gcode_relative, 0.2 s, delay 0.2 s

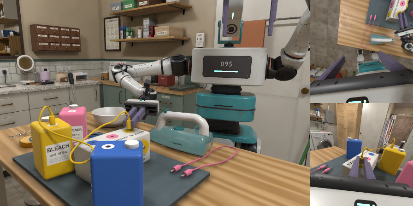R 558 -268 1001, 98 12 -15, 12 -99 0, 15. L 365 72 1297, 0 0 -100, 0 -100 0, 128. Base. Camera 1211 70 1224, -91 -35 -21, -36 93 1

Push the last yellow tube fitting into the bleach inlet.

T1 G91 G1 X-0.2 Y0.1 Z-6.6 A0.0 B0.0 C0.0 S0.4
